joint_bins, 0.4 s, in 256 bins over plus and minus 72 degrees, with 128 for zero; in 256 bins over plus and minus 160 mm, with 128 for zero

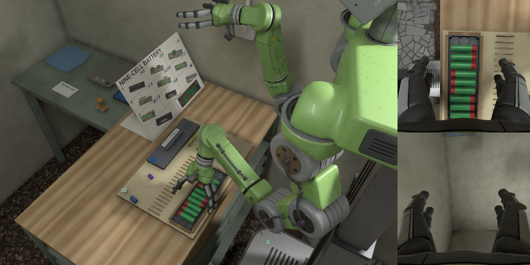R joints -4 -6 58 109 147 97 61, 613 -182 549, 98 0 -18, 0 100 0, 126, tips 18 -74 147, 18 74 147, -18 74 147, -18 -74 147. L joints -22 -28 50 81 99 143 -41, 395 181 72, 0 42 -91, 100 0 0, 126, tips 18 74 146, 18 -74 147, -18 -74 147, -18 74 147. Torso joints 814. Base. Camera 51 703 1120, 35 -57 -75, -85 -52 0

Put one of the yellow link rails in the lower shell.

128 128 128 128 128 128 128 255 128 128 128 128 128 128 128 128 128 128 128 128 126 131 128 126 129 130 129 209 128 116 128 128 139 128 128 139 128 128 116 128 128 128 128 128
